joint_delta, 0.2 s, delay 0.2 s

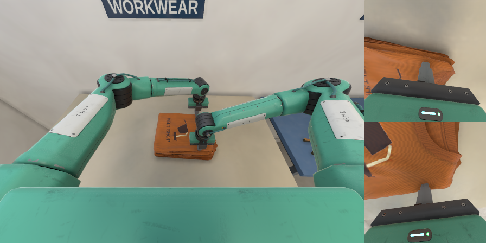R joints 85 31 -112 124 -108 73 -84, 403 -91 97, -1 -1 -100, 1 -100 1, 0. L joints 83 0 -104 66 89 -74 67, 632 -91 99, 0 0 -100, 1 -100 0, 0. Torso joints 701. Base. Head 0 53. Camera 131 -1 683, 60 0 -80, 0 -100 0

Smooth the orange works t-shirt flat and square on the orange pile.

R510504507508513506499515 L508503506507504491502515 B500500500 E500500
